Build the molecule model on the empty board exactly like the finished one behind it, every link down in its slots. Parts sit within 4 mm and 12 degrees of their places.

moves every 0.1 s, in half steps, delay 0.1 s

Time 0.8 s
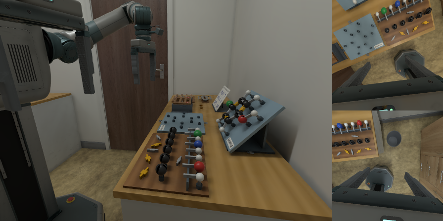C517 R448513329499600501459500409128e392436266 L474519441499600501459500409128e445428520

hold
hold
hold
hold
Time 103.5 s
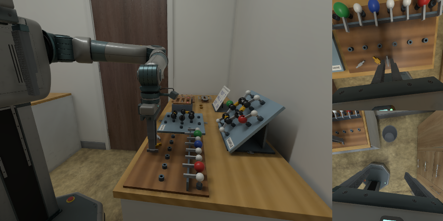C517 R425512319500600500459500409128e371437253 L485576392500600500487500401019e484489475

L498526501
L498518501
L498510501
hold
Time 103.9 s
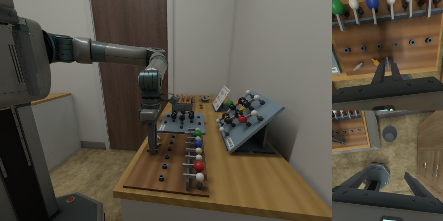C517 R425512319500600500459500409128e371437253 L485580392500600500487500401019e484492475

hold
L497498500500500500489
hold
hold
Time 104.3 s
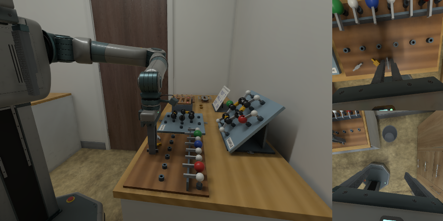C517 R425512319500600500459500409128e371437253 L485581392500600500487500401015e484493475

L498498501
L498496501
L498482501
L499464506500502500500
L507438522500506500500
